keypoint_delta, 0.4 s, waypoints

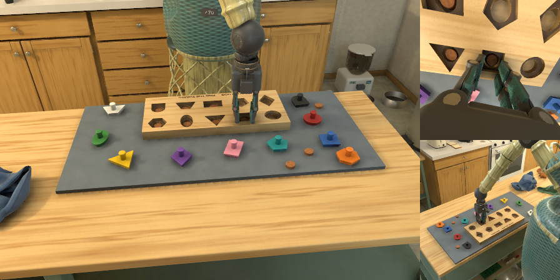R 87 583 902, 0 100 0, 100 0 -5, 32. Base. Camera 645, -1 60 80, 100 2 0

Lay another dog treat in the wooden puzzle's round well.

R512476476 B500500500
